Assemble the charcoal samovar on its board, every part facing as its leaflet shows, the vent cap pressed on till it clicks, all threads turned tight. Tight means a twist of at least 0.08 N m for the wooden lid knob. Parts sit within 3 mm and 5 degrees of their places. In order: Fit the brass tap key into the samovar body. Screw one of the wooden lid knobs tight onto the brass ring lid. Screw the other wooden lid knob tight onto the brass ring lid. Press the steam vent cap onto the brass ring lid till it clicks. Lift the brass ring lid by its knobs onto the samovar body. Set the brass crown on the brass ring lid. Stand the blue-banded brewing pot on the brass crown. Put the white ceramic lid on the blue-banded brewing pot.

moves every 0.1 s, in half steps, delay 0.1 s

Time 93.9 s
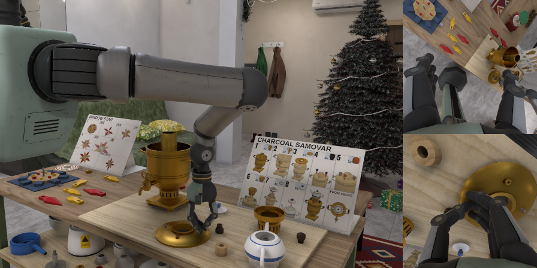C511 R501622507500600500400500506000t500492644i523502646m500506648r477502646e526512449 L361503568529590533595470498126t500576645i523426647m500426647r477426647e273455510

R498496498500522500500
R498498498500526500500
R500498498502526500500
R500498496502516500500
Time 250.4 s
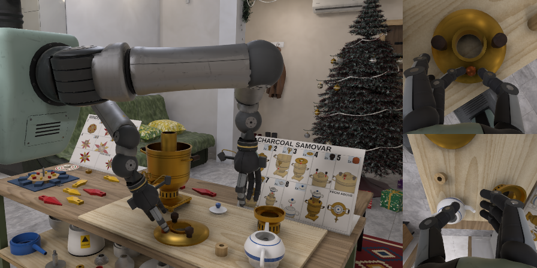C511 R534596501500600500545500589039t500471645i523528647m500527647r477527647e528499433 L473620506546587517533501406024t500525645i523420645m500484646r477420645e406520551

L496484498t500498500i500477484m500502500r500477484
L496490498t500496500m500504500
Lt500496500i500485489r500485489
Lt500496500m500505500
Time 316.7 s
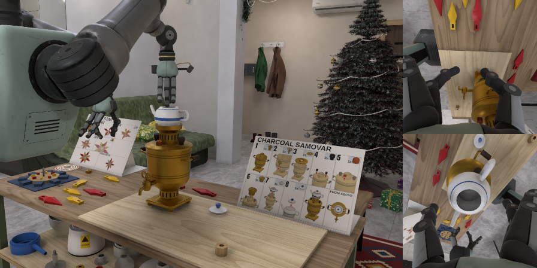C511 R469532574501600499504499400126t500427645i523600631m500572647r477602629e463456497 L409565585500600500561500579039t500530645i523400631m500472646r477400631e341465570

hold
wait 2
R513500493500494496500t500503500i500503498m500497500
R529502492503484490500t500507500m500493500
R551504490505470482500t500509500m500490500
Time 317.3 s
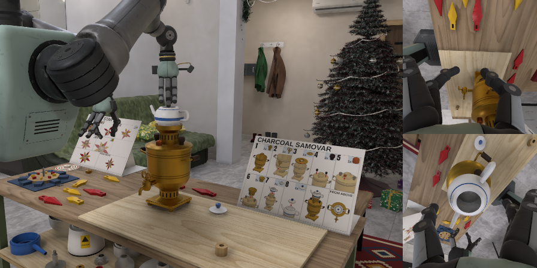C511 R470532574504600499507499400124t500428645i523601631m500570647r477602629e463456496 L409565585500600500561500579039t500530645i523400631m500472646r477400631e341465570

R571508488506458476500t500511500m500490500
R590516485508448473500t500509500m500490500e553492470
R598524484511444469500t500507500m500490500e580502460
R594538484514450471500t500506500m500489500e594514456
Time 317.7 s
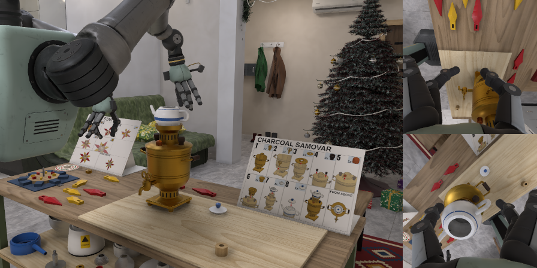C511 R487536573520597510540501408100t500440646i523602629m500557647r477602629e471452491 L409565585501600500561500579039t500530645i523400631m500472646r477400631e341465570

R586552483514456475500t500506499m500489499e600530454
R578566480516464479500t500507499m500489500e598544456
R572576480515470483500t500508499m500489500e588548457
R568584480515474485500t500508499m500489500e586564457
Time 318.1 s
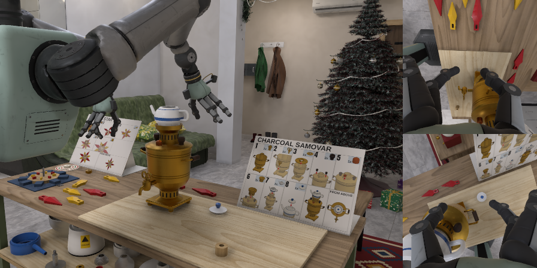C511 R506548570531591529567501425080t500447645i523602629m500544647r477602629e493457480 L410565585500600500561500579039t500530645i523400631m500472646r477400631e341465570

R566586479515474485500t500509500m500488500e590586453
R566588479515476485500t500509500m500488500e585596447
R564586479515476487500t500509500m500495500e571590446
R548588478513476489500t500509500m500495500e559588447
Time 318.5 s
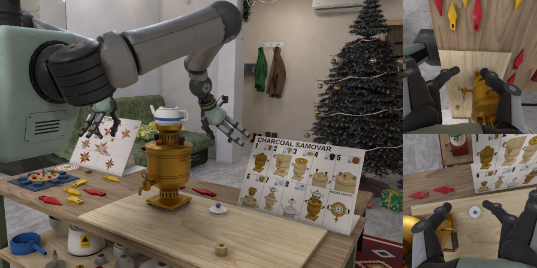C511 R520567567533583545580501439057t500456645i523602629m500531647r477602629e511474470 L410565585500600500561500579039t500530645i523400631m500472646r477400631e341465570

R526588476511478491500t500510500m500496500e544580453
R502594476509478493500t500511500e533584465
R480596474506480497500t500502500m500497499e522574474
R466594475502482498500t500508498i500497503m500486496r500498501
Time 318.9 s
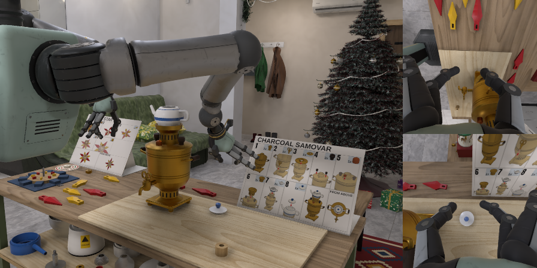C511 R524589562529577557589500454042t500467645i523603629m500526647r477602629e523495457 L410565585500600500561500579039t500530645i523400631m500472646r477400631e341465570

R460592475500482500500t500502500i500501500m500501500r500500499
R460586477500484500500t500505500m500503501r500501499
R466572479502486500500t500503500i500500499m500500501r500503497
R475550486502490500500t500503501i500501499m500503501r500504496
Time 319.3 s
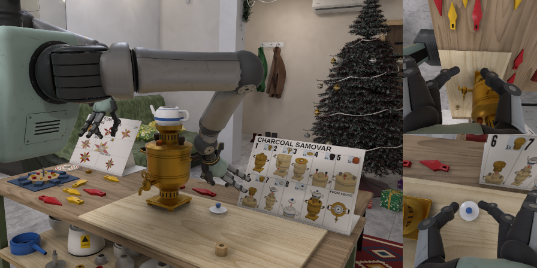C511 R517606558523577560593499464037t500470645i523602630m500524646r477599632e523503457 L410565585500600500561500579039t500530645i523400631m500472646r477400631e341465570

R485532489500494500500i500502498
R492512495500496500500
hold
hold
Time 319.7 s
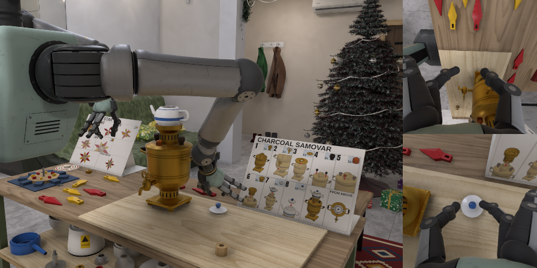C511 R514612556521577561595500468036t500472645i523601631m500526647r477599633e523507457 L410565585500600500561500579039t500530645i523400631m500472646r477400631e341465570

hold
hold
R498498500
R498496502
hold
hold
R498498500
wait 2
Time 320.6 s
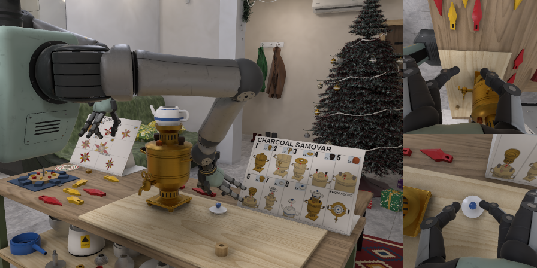C511 R514612557521577561595500468036t500472645i523601631m500526647r477599633e523507458 L410565585500600500561500579039t500530645i523400631m500472646r477400631e341465570

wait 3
R500504498
R502510498
R504518498
R506524499
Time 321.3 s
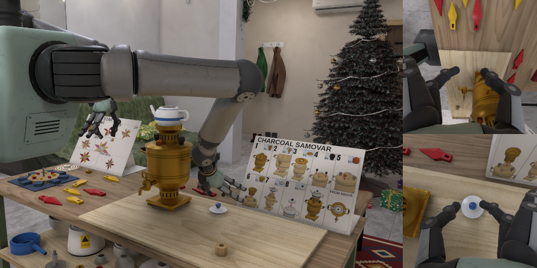C511 R514613557521577561595500468036t500472645i523601631m500526647r477599633e523508458 L410565585500600500561500579039t500530645i523400631m500472646r477400631e341465570

R506528499
R502530498502500502500
R500528498
R498524498500500500500
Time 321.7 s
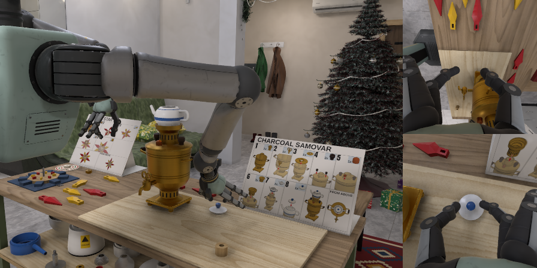C511 R516620557520577561595501468036t500472645i523601631m500526647r477599633e522513459 L410565585500600500561500579039t500530645i523400631m500472646r477400631e341465570

R500514500
R498510498
R498504498
hold
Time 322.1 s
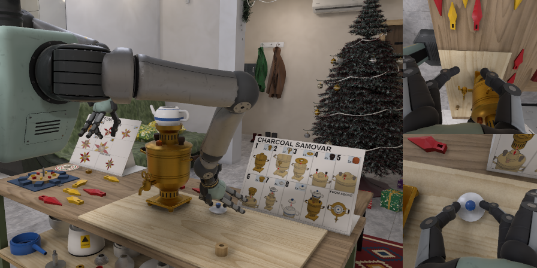C511 R516624557520577561595500468036t500472645i523601631m500526647r477599633e522515460 L410565585500600500561500579039t500530645i523400631m500472646r477400631e341465570

hold
Rt500505500i500502498m500496500
Rt500506500m500495500
Rt500506500m500495500
Rt500506500m500495500
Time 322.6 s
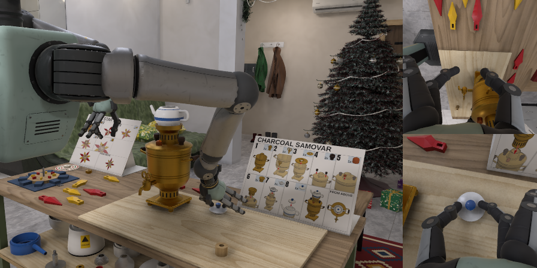C511 R516624557520577561595500468029t500476645i523600631m500523647r477599633e522515460 L410565585500600500561500579039t500530645i523400631m500472646r477400631e341465570

Rt500506500m500495500
Rt500506500m500495500
Rt500506500m500495500
Rt500506500m500494500
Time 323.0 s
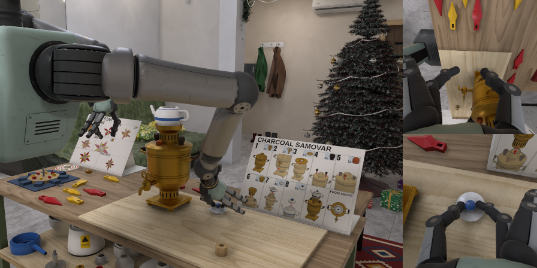C511 R516624557520577561595500468017t500483646i523600631m500518647r477599633e522515460 L410565585500600500561500579039t500530645i523400631m500472646r477400631e341465570

Rt500504498i500502498m500494497r500503497
Rt500507496i500499501m500487494r500501499
Rt500510495i500496504m500482492r500497502
Ri500493505m500484493r500495504
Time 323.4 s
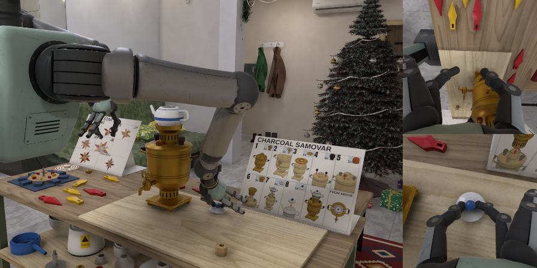C511 R516624557520577561595500468015t500484645i523599632m500516646r477597634e522515460 L410565585500600500561500579039t500530645i523400631m500472646r477400631e341465570

Rt500511496i500493505m500484494r500495504
Ri500493505r500497502
Ri500493504r500498501
Ri500493504r500498501
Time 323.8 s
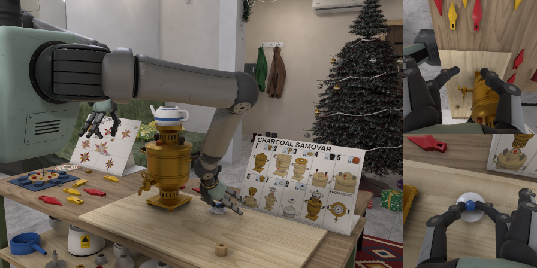C511 R516624557520577561595500468014t500484645i523590639m500516646r477590639e522515460 L410565585500600500561500579039t500530645i523400631m500472646r477400631e341465570

Ri500494504r500497502
Ri500493504r500495503
hold
R498494498i500498501r500498501
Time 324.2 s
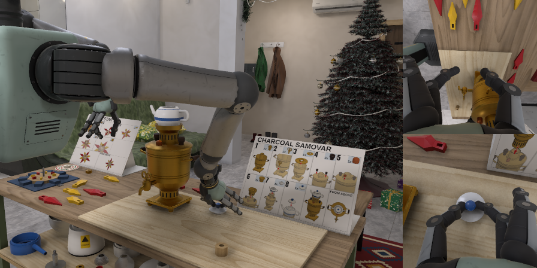C511 R516624557520577561595500468014t500484645i523581644m500516646r477586642e522515460 L410565585500600500561500579039t500530645i523400631m500472646r477400631e341465570

R498486496i500499500r500498501
R497470488
R492454477500498500500
R489436463t500509497i500497501m500486495r500498501
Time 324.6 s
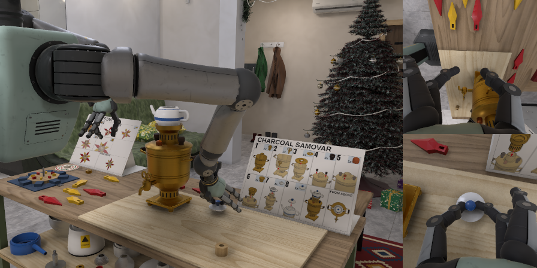C511 R515620555520577561595500468014t500484645i523580644m500516646r477584643e523513458 L410565585500600500561500579039t500530645i523400631m500472646r477400631e341465570

R486422449500496500500t500505498m500491497r500498501
R481414442500496500500i500499500m500492497r500499500
R479410438500496500500t500506498i500501500m500490497r500499500e517468417
R477406442500496500500t500508497i500501500m500488496r500498500
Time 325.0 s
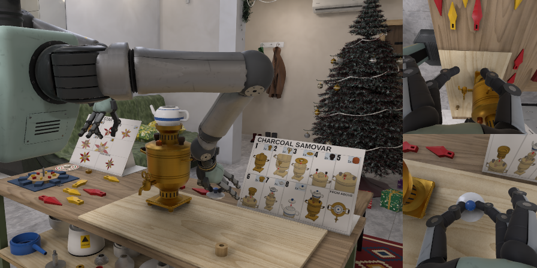C511 R512603545519576562596500471015t500484645i523578645m500517646r477582643e527503446 L410565585500600500561500579039t500530645i523400631m500472646r477400631e341465570

R472406450498494500500t500509497m500487495r500497501
R465404465t500510496i500499500m500485494r500497501
R457404480500496500500t500511496m500484494r500498501
R448400494i500499500r500498501e494450500
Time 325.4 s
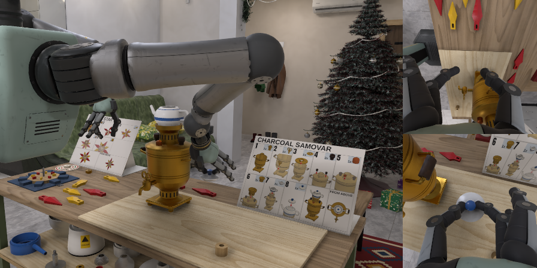C511 R505580535516576563597500475015t500484645i523578645m500516646r477579644e528494429 L410565585500600500561500579039t500530645i523400631m500472646r477400631e341465570

R444402501500498500500e490440521
R441400507498498500500e485432535
R441398507498496500500e481430533
R441400505e480434528
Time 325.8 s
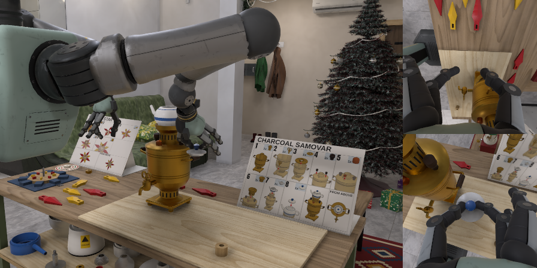C511 R494561535515576563597500477014t500484645i523578645m500516646r477578645e526484432 L410565585500600500561500579039t500530645i523400631m500472646r477400631e341465570

R441400505500498500500e474430528
R443402505500498500500e468428523
R441400505500496500500e464430519
R441400505e465434515
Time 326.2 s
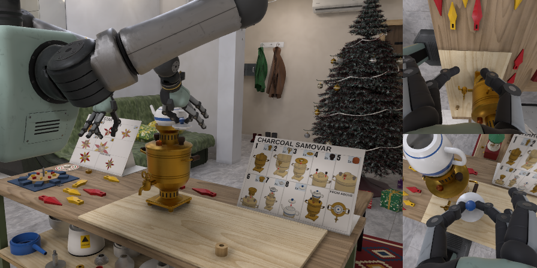C511 R480537536513576563598500480014t500484645i523578645m500516646r477578645e518464437 L410565585500600500561500579039t500530645i523400631m500472646r477400631e341465570

R443400505500498500500e463438513
R449408512500496500500e463446511
R462426521e469460515
R483448537500498500500e480478524
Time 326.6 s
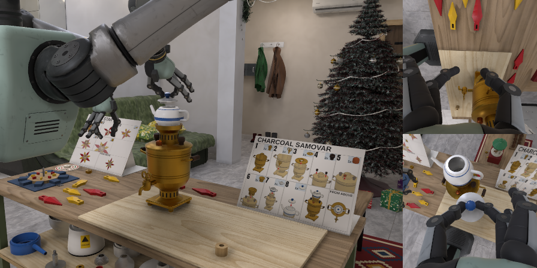C511 R469518539512577563598500482014t500484645i523578645m500516646r477578645e510452440 L409565585500600500561500579039t500530645i523400631m500472646r477400631e341465570

R506474555500496500500e491496533
R526502572e501512542
R543518586502498500500e504524550
R547526582502498500500e506528549
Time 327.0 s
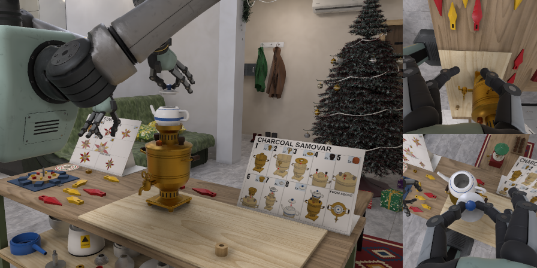C511 R472516552511577563599500484014t500484645i523578645m500516646r477578645e509452446 L410565585500600500561500579039t500530645i523400631m500472646r477400631e341465570

R544526574e504526547
R533520557502498500500e501522538
R523512538
R512506519
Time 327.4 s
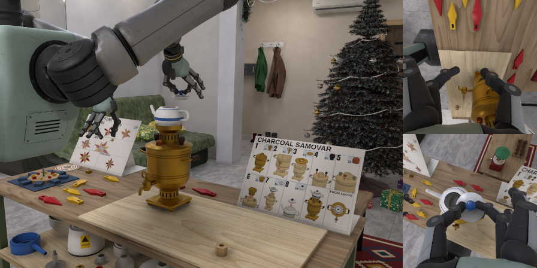C511 R481521568509577563599500485014t500484645i523578645m500516646r477578645e509458456 L410565585500600500561500579039t500530645i523400631m500472646r477400631e341465570

R504500504t500507498m500488496
Rt500504499i500501500m500492498r500501500
Ri500503499r500503499
Ri500504498r500504498
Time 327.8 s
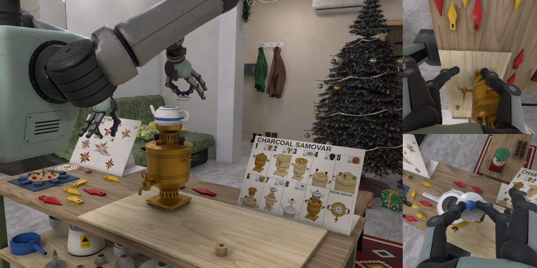C511 R482522569509576564599500485016t500483645i523580644m500517647r477580644e509458457 L410565585500600500561500579039t500530645i523400631m500472646r477400631e341465570

Rt500505498i500504498m500492497r500504498
hold
hold
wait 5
R492500499
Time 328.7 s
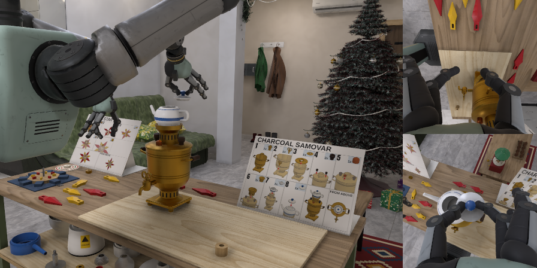C511 R482522569509576564599500485015t500483645i523583643m500517647r477583643e509458457 L410565585500600500561500579039t500530645i523400631m500472646r477400631e341465570

R482500503498500498500
R469502507
R461502511500500498500i500501499r500501499
R457506512500500498500
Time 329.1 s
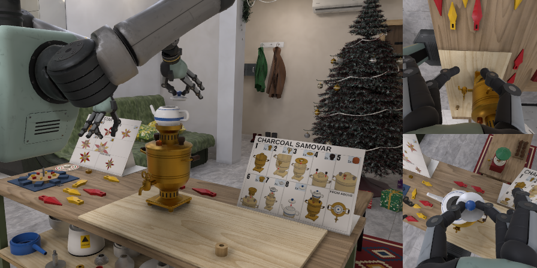C511 R477522570510577563599499485015t500484645i523583643m500517647r477583643e507457460 L410565585500600500561500579039t500530645i523400631m500472646r477400631e341465570

R457508512498500498500
R467510509
R480510504
R490508499
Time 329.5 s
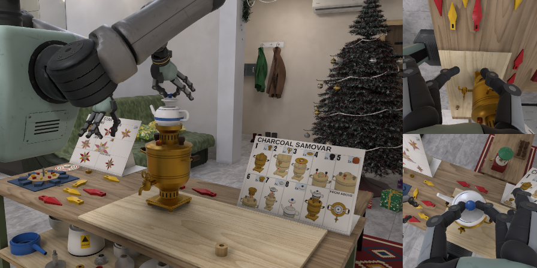C511 R469525573511577562599498485015t500483645i523584642m500517647r477584642e502456467 L409565585500600500561500579039t500530645i523400631m500472646r477400631e341465570

R496506498
hold
hold
hold
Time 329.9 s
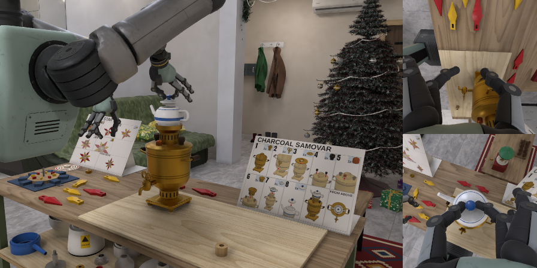C511 R469526574511577563599498485015t500483645i523584642m500517647r477584642e502457468 L410565585500600500561500579039t500530645i523400631m500472646r477400631e341465570

hold
hold
R500498496500500498500
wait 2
R500502498
R500506498
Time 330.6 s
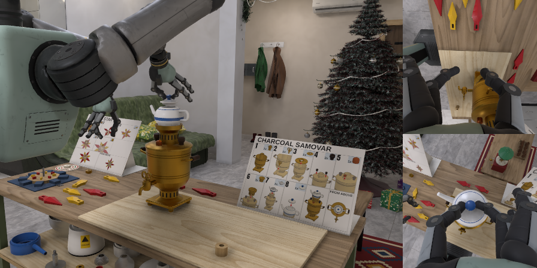C511 R469526573511577563599497485015t500483645i523584642m500517647r477584642e502456468 L410565585500600500561500579039t500530645i523400631m500472646r477400631e341465570

R500508498
R500510498
R498512498
R498512496500500498500
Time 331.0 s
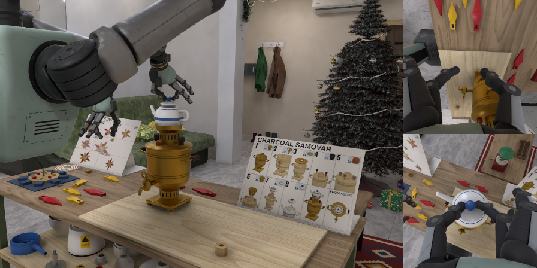C511 R469528574511577563599497485015t500483645i523584642m500517647r477584642e502457469 L410565585500600500561500579039t500530645i523400631m500472646r477400631e341465570

R500510496
R500506496
hold
hold
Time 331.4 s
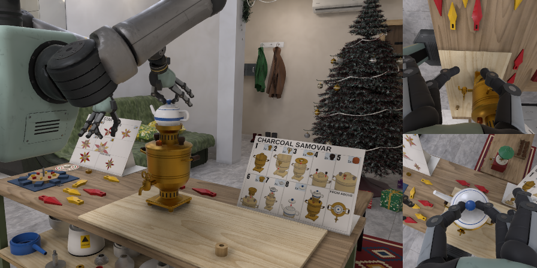C511 R469530574512577563599497485015t500484645i523584642m500517647r477584642e502458470 L410565585500600500561500579039t500530645i523400631m500472646r477400631e341465570

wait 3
Rt500502499m500496499
Rt500499500m500499500
Rm500501500
hold
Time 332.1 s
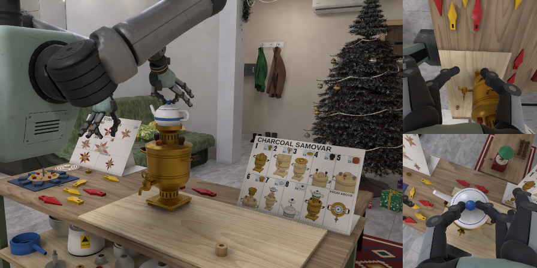C511 R469530574512577563599497485017t500482645i523584642m500518647r477584642e502458470 L410565585500600500561500579039t500530645i523400631m500472646r477400631e341465570

R500494498t500499500m500501500
R500488498m500501500
R498476498t500494500i500501499m500505500r500501499
R498464496t500491500i500509495m500508500r500509495
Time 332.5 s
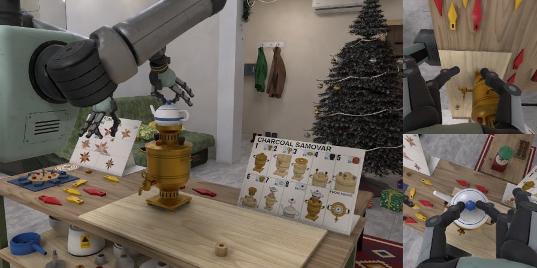C511 R469529574512577563599497485020t500481645i523584642m500519647r477584642e502457469 L410565585500600500561500579039t500530645i523400631m500472646r477400631e341465570

R498458496i500514491m500506500r500514491
R500456498t500495500i500513492r500513491e491482491
R500464498i500510493r500509493e493484493
R498474496i500506495r500506496e496490496
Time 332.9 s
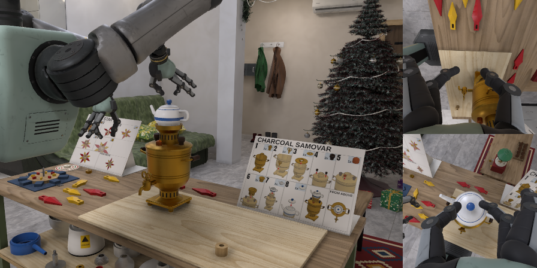C511 R469520574512577563599497485034t500474645i523598633m500526647r477597634e500453467 L410565585500600500561500579039t500530645i523400631m500472646r477400631e341465570

R498486498i500503497m500500499e500498498
R500494498r500503498e500502500
Ri500504496e500502502
Ri500504496
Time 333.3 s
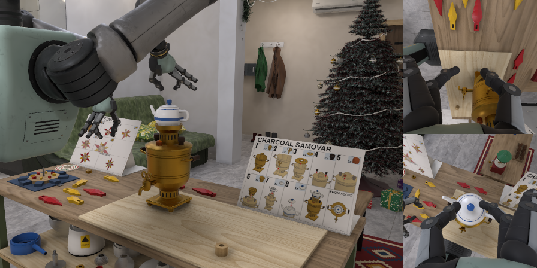C511 R469518574512577563599497485034t500473645i523598633m500525646r477602630e500453466 L410565585500600500561500579039t500530645i523400631m500472646r477400631e341465570

hold
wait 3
R503498484i500504496
R507498466502500502500
R511494443
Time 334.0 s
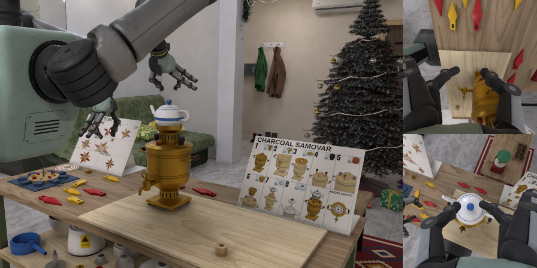C511 R469518572512577563599497485035t500473645i523598633m500525646r477602629e502453464 L409565585500600500561500579039t500530645i523400631m500472646r477400631e341465570

R514492423500500502500
R518492403500500504500i500506494
R521492393
R520494399500500502500i500504496e533512410
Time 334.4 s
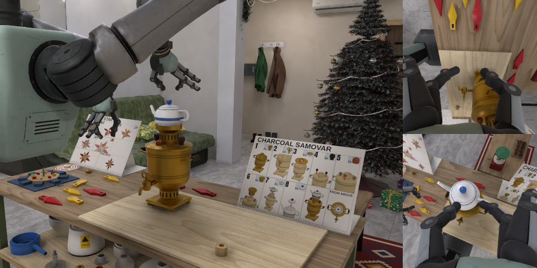C511 R472517557511577563599499485035t500473645i523598633m500525646r477602629e508453452 L410565585500600500561500579039t500530645i523400631m500472646r477400631e341465570

R517494413500500502500i500504496e525512420
R511496437
R505498462498500502500i500504496
R501498484
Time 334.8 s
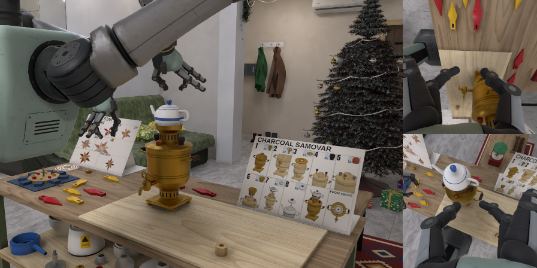C511 R476516539510576564599500485035t500473645i523598633m500525646r477603629e514456435 L410565585500600500561500579039t500530645i523400631m500472646r477400631e341465570

R498498496
hold
Ri500504496
hold
